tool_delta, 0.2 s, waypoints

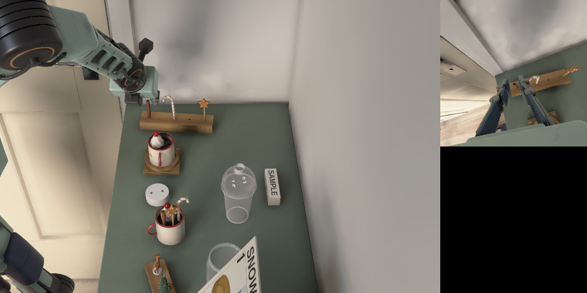R -173 885 1099, 5 78 62, 100 0 -8, 26. Camera 1842, 1 69 72, 100 -1 0

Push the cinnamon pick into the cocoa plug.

R497500507500500500500
